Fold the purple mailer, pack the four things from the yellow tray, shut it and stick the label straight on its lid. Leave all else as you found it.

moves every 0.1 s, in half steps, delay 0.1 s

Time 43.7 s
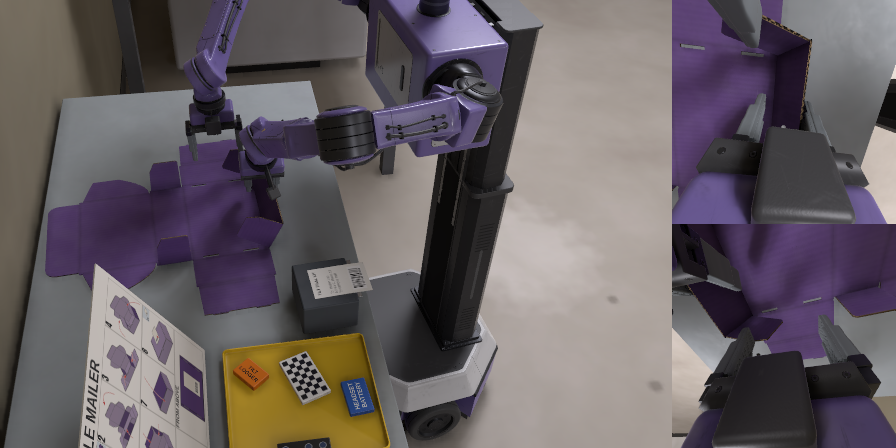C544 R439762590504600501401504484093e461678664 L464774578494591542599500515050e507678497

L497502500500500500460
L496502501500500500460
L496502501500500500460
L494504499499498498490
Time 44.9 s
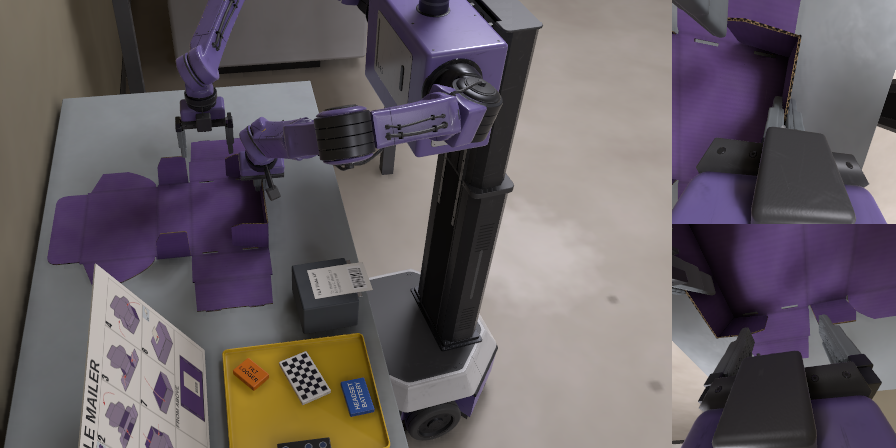C544 R432759589500600500401500484094e461676663 L464774578493591542599501515007e507678497

R393504490
R415506493
R441504494
R465504496
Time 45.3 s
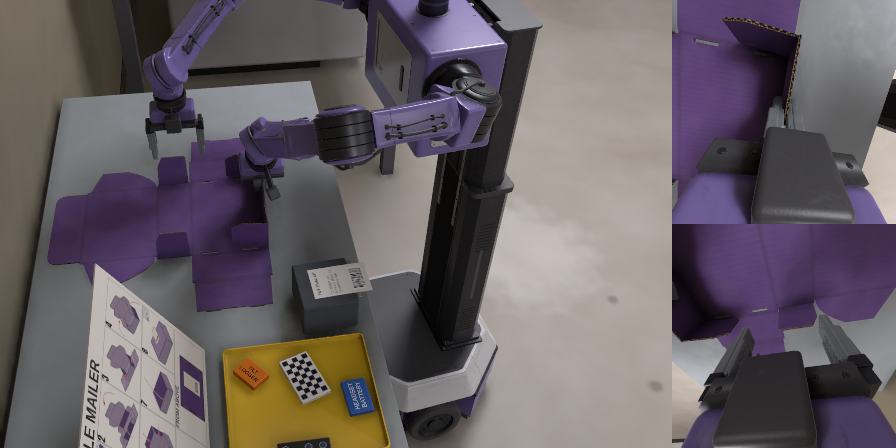C544 R416760588501600500401501484094e460681656 L464774578493591542599501515007e507678497

hold
hold
hold
hold
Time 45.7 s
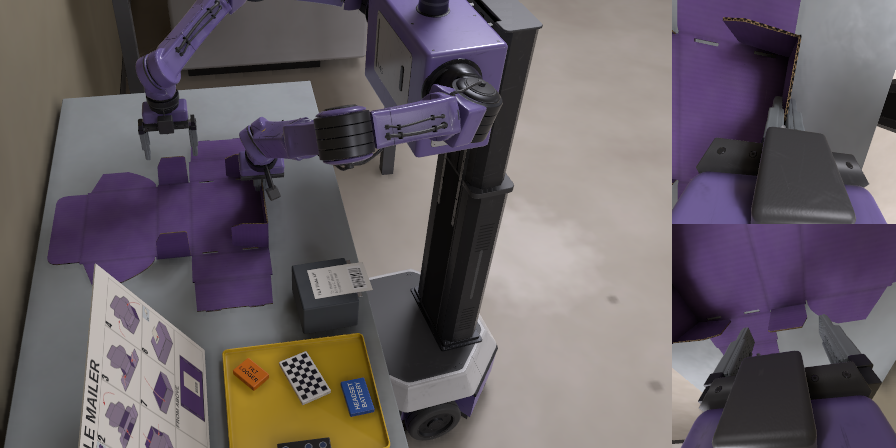C544 R413760587500600500401500484094e460683654 L464774578493591542599501515007e507678497

hold
hold
R497502500
R496502498
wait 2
R497502500
hold
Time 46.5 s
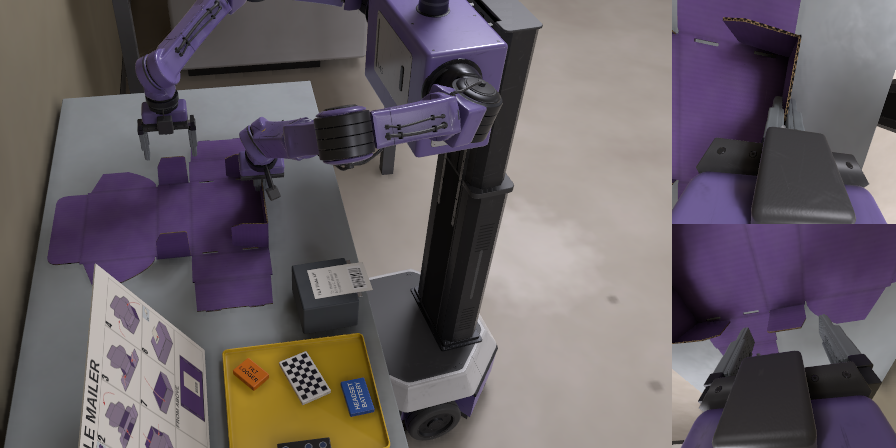C544 R413760587500600500401500484094e460683653 L464774578493591542599501515007e507678497

hold
R497530502
R495558506
R494582509500502500500e496542495
R496586511e496544495
R503564510e498534504 Le499510498
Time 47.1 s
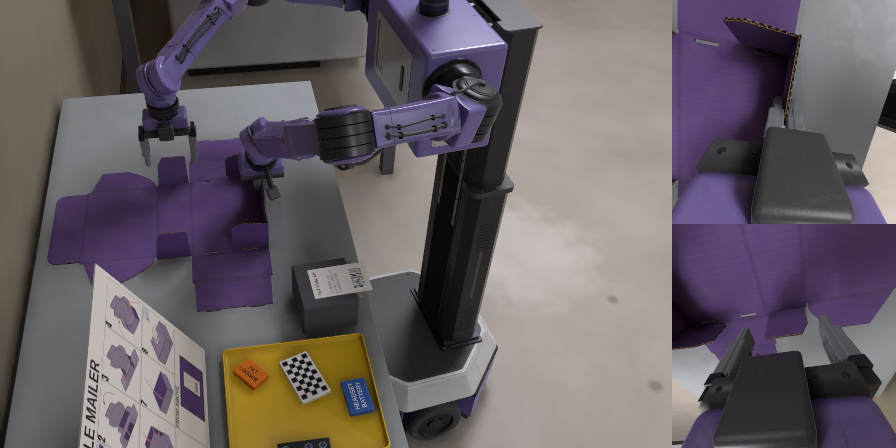C544 R413766588500600500401500484094e459686653 L464774578493591542599501515007e507678497

R512536506
R516506505
R521486504
R522474506
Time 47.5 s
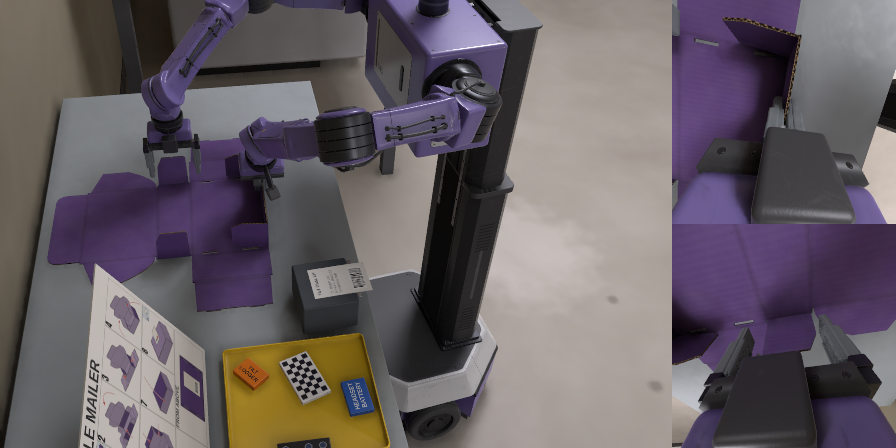C544 R414774589500600500401500485094e459690653 L464774578493591542599501515007e507679496

R526470505
R531470504
R538472504
R544476505502500496500
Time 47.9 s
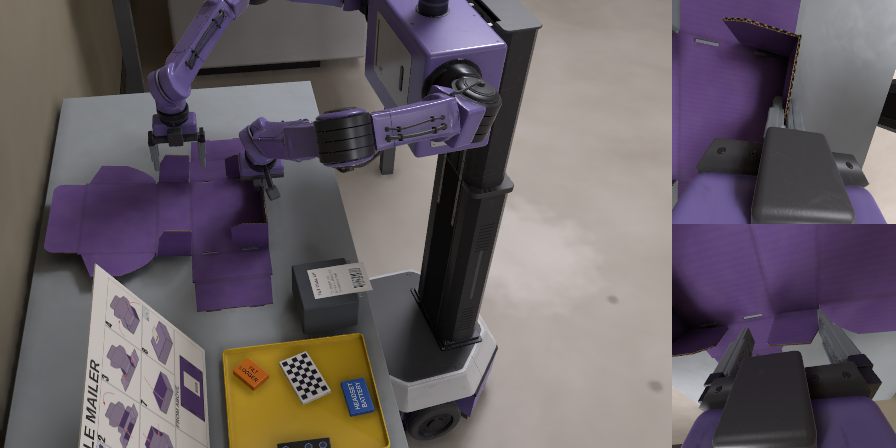C544 R417769590499600500401499485094e459685657 L464774578493591542599501515007e507679496

R546480505502500493500
R548484507501500492500
R550488507502498489500e503492520
R552494509502500489500
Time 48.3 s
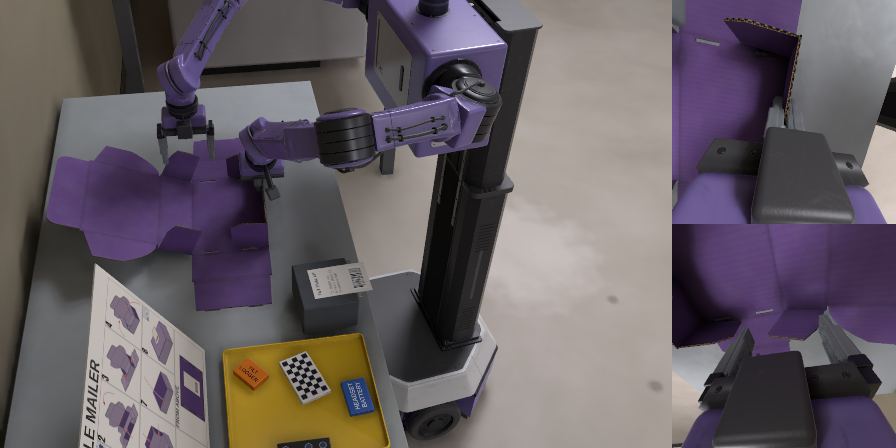C544 R423765591499600500401499485094e460681660 L464774578494591542599500514007e507679496

R550500507502500489500
R548506507502500489500
R545510506
R542516506
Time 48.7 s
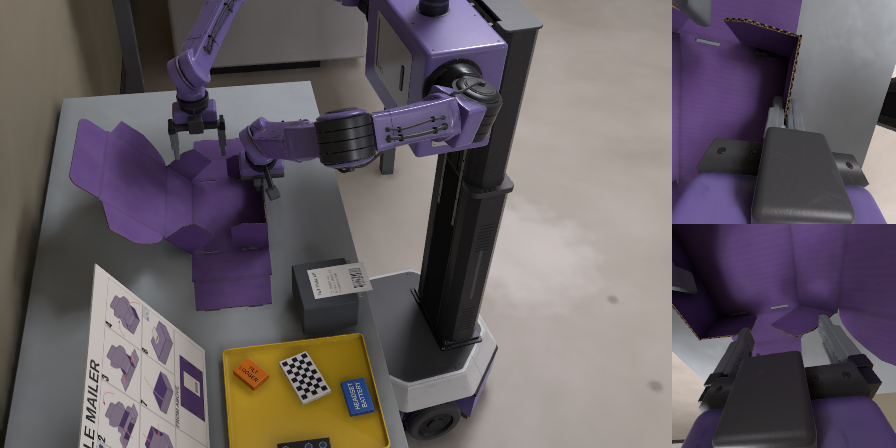C544 R430762592501600500401501485094e461679664 L464774578494591542599501514007e507679496

R541520504
R536524505501500494500
R534528505
R529530506502498496500
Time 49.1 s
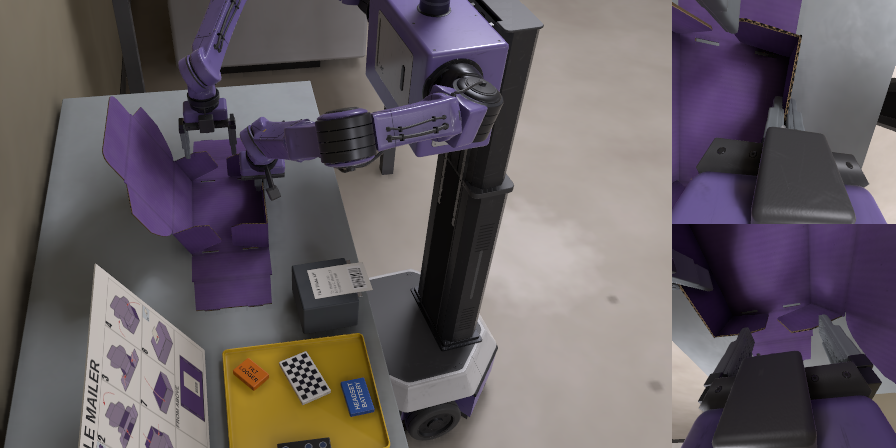C544 R436762592501600500401501485094e461677665 L465774578493591542599501514007e507679496

R524530505502498496500
R517530502500498497500
R508528501500500497494
R503526500500500497500
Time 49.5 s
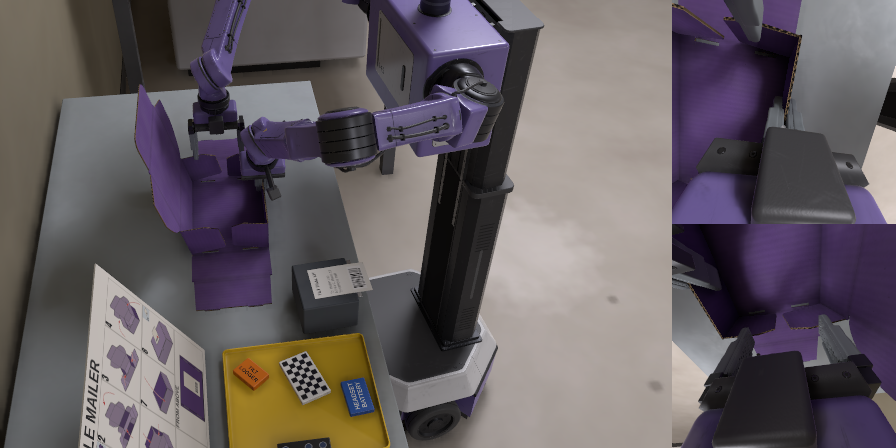C544 R440763592499600500401499485094e462677667 L465774578493591542599501514007e507679496

R500522500502500496494
R497520500
R499518498501500494495
Re496518498
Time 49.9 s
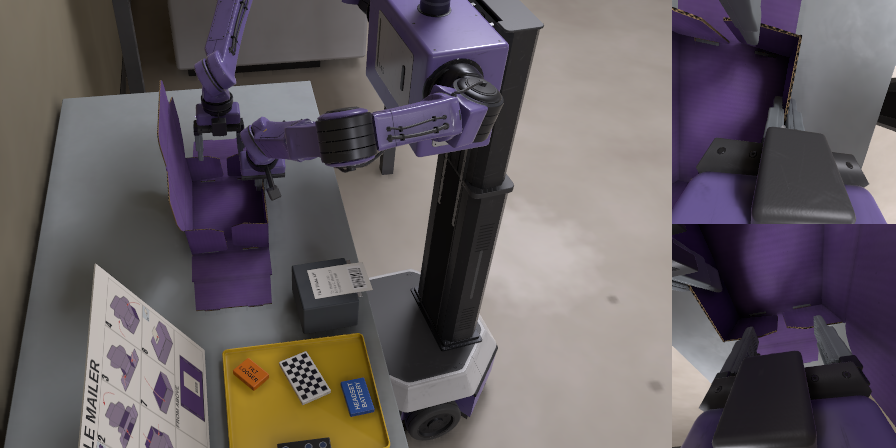C544 R440764592497600500401497485081e462676666 L465774578493591542599501514007e507679496

R496518498
hold
R496518501
hold
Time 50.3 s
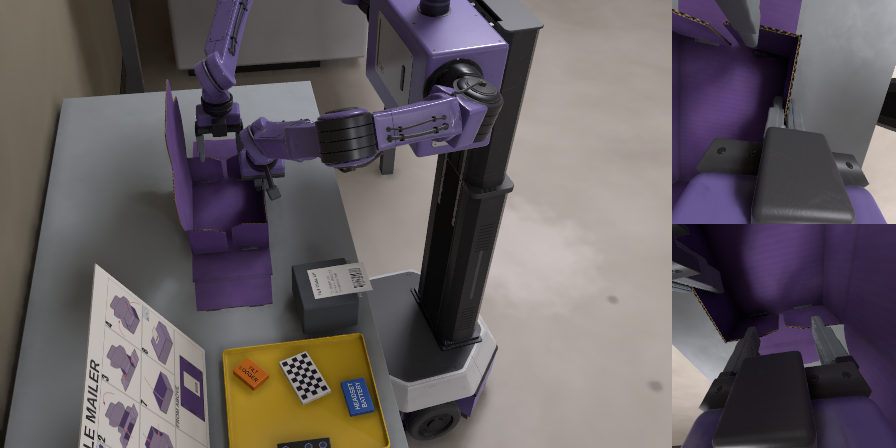C544 R441765592498600499401498485075e462677667 L464774578493591542599501514007e507679496

hold
R496518501502500496497
hold
R494516502502500496497
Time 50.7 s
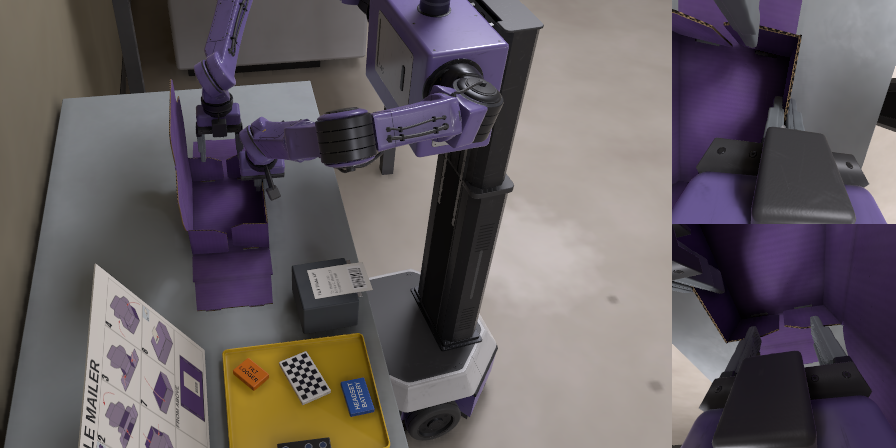C544 R441765592499600500401499485072e461678667 L464774578493591542599500514007e507679496

hold
R494516502500500497496
hold
hold
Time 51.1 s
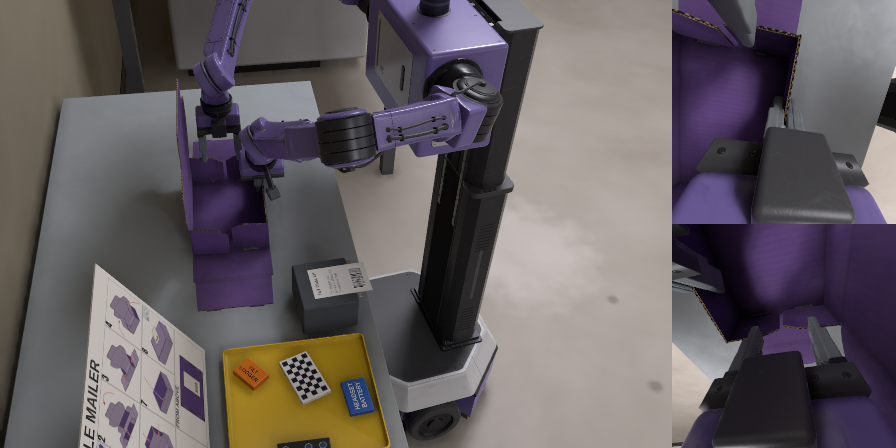C544 R441765592499600500401499485066e461678666 L464774578493591542599500515007e507679496

hold
L497502500500500500500
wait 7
L497502500500500500529
hold
hold
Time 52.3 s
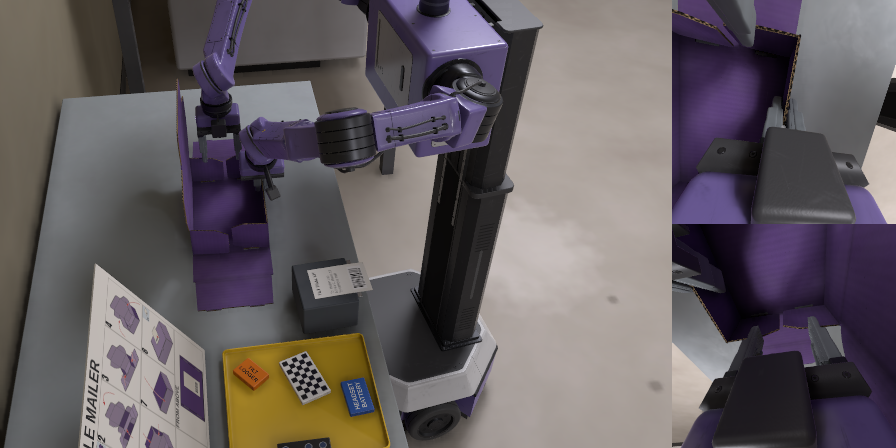C544 R441765592500600500401499485065e461678666 L464774578494591542599500514024e507679496

R496514501
L496496498499498498500
L497472492490498497500
L496444485482498496500
L497420482475498496500
